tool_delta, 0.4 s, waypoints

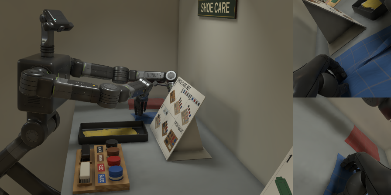R -45 587 1839, 0 100 2, -18 -2 98, 70, tips 15 2 124, 21 88 125, 4 88 125, -13 88 122, -28 90 109. L 151 587 1838, 0 100 -2, -18 2 98, 13, tips 15 -33 124, 21 -60 126, 4 -62 125, -13 -56 121, -28 -57 110. Base. Camera 602, 0 25 97, 100 0 0

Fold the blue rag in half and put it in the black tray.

R500501491500500500481t500513500i500490500m500490500r500490500l501489500 L500500500500500500501t500501501i500500499m500500500r500498500l500498500 B500500500
